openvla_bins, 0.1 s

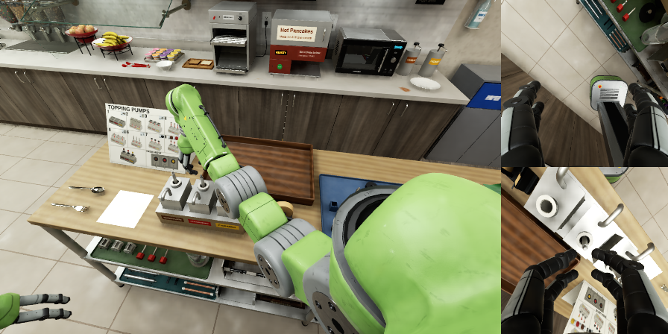R -188 -2 782, -2 71 70, -81 41 -43, 21, tips 19 -18 147, 18 19 147, -18 18 147, -18 -18 147. L -511 369 500, 0 71 71, 82 -40 41, 126, tips 18 74 147, 18 -74 147, -18 -74 147, -18 74 147. Base. Head -35 45. Camera 805, 0 -71 -71

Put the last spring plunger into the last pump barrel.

128 127 127 129 128 128 42 128 128 128 128 128 128 128 128 128 128 128 128 128 128 128 128 128 128 255 128 128 128 128 128 128 128 128 128 128 128 128 128 128 128 128 128
